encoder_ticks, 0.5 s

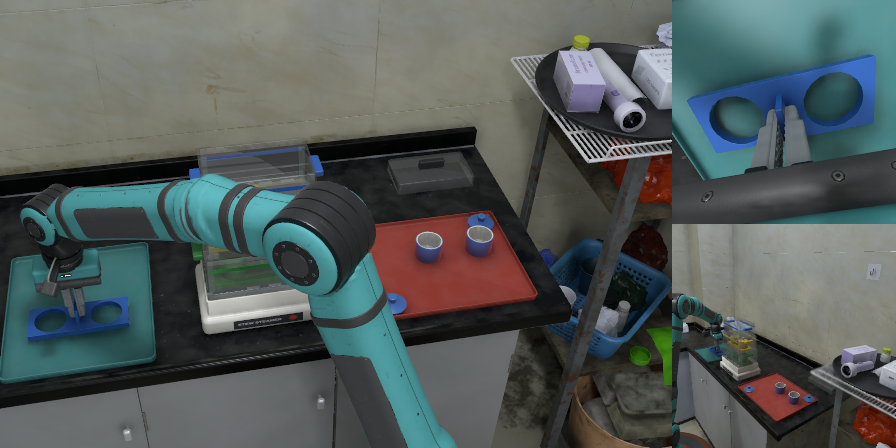R joints -70 19 96 0 65 47, 317 711 774, -1 0 -100, -39 92 0, 5. Base. Camera -653 77 1893, 75 12 -65, 18 -98 2
1251,2262,3138,2052,2789,2584,5,0,0,2048

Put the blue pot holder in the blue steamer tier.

1255,2224,3045,2051,2919,2580,0,0,0,2048
